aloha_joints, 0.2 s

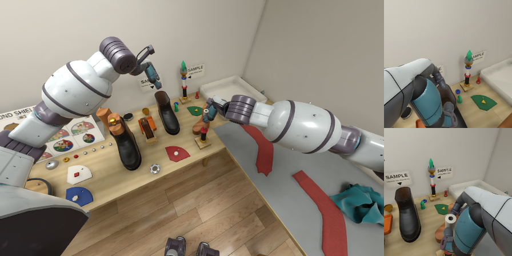R joints 80 42 -82 123 30 -64 100, 621 43 1015, 5 49 -87, 100 -5 3, 9, tips 24 37 133, 26 76 135, 9 55 79. L joints 52 55 -28 119 42 -82 77, 702 295 1113, 21 -37 -91, -87 -49 0, 20, tips 24 -30 133, 25 -87 135, 8 -54 93. Torso joints 531. Base. Camera 150 15 1501, 61 12 -78, 20 -98 0
[0.903, 0.962, -0.482, 2.082, 0.736, -1.423, 1.352, 0.17, 0.024, -0.030, 0.133, 0.025, -0.087, 0.135, 0.008, -0.054, 0.093, 1.393, 0.735, -1.426, 2.155, 0.530, -1.118, 1.752, 0.07, 0.024, 0.037, 0.133, 0.026, 0.076, 0.135, 0.009, 0.055, 0.079, 0.531, 0.000, 0.000, 0.000]

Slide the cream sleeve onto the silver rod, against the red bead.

[0.902, 0.963, -0.482, 2.082, 0.736, -1.422, 1.352, 0.17, 0.024, -0.029, 0.133, 0.025, -0.087, 0.135, 0.009, -0.055, 0.092, 1.384, 0.734, -1.427, 2.150, 0.520, -1.112, 1.753, 0.00, 0.024, 0.043, 0.131, 0.027, 0.070, 0.133, 0.009, 0.055, 0.079, 0.531, 0.000, 0.000, 0.000]
